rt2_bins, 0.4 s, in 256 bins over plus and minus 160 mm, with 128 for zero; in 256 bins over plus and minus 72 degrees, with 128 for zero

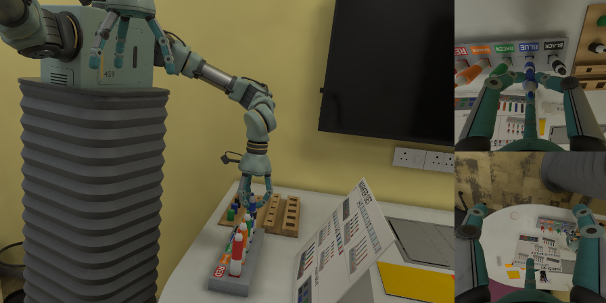R 377 -243 516, 0 0 -100, 0 100 0, 142, tips 0 -82 147, 71 41 147, -71 41 147. L 473 163 151, 0 0 -100, -73 68 0, 20, tips 0 17 146, 14 -9 146, -18 -10 146. Base. Camera 957 -818 534, -50 84 -21, 85 52 9

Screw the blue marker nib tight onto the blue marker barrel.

0 128 128 128 128 128 128 0 128 128 128 128 128 128 128 128 128 128 127 124 129 128 128 245 128 128 128 128 128 128 128 128 128 128 128 128
